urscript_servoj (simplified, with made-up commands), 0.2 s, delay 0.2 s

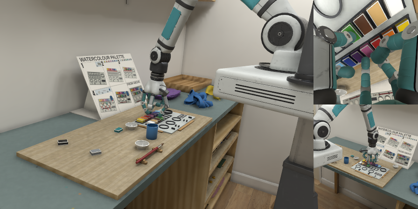R joints 0 44 110 3 22 -16, 561 2 51, 6 2 -100, 97 22 6, 34, tips 0 -40 146, 26 -8 108, 10 14 147, -11 14 147, -26 -8 109. Torso joints 779. Base. Camera -186 875 406, 62 -74 -27, -75 -65 9
servoj([0.0075, 0.7727, 1.9231, 0.0527, 0.3829, -0.2748])
rq_move(199)
set_thumb([0.000, -0.040, 0.146])
set_index([0.026, -0.008, 0.108])
set_middle([0.010, 0.014, 0.147])
set_ring([-0.011, 0.014, 0.147])
set_little([-0.026, -0.008, 0.109])
set_torso([0.779])
set_base([0.000, 0.000, 0.0000])

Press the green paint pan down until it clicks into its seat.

servoj([0.0066, 0.7987, 1.9129, 0.0564, 0.3656, -0.2783])
set_thumb([0.000, -0.042, 0.148])
set_index([0.025, -0.008, 0.108])
set_ring([-0.010, 0.014, 0.147])
set_little([-0.026, -0.008, 0.108])
set_base([0.000, 0.000, 0.0001])
